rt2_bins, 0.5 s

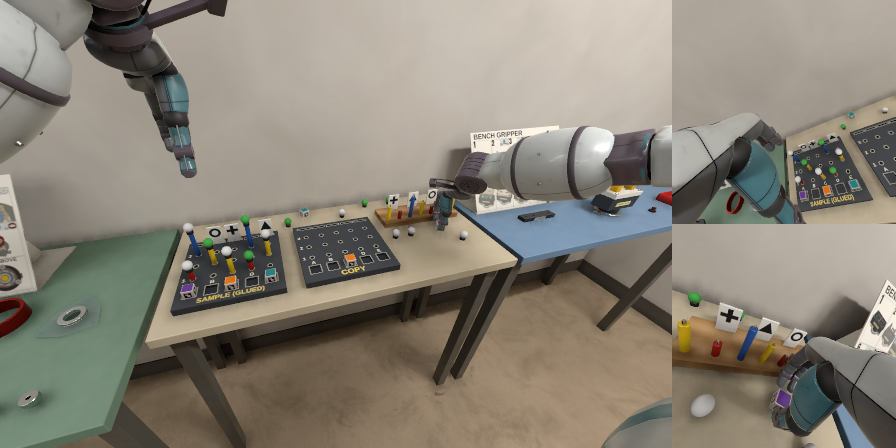R 697 -736 855, 0 1 -100, 74 -67 -1, 33, tips 21 32 153, 34 85 155, 9 86 154. L 717 -41 1208, 0 0 -100, -100 0 0, 119, tips 22 14 152, 30 -130 154, 6 -130 154. Base. Camera 229 -45 1350, 71 -42 -56, -50 -86 0

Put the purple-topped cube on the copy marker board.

0 127 128 123 128 128 128 207 128 128 128 127 126 127 128 124 128 128 128 128 128 128 128 0 128 128 128 128 128 128 128 128 128 128 128 128
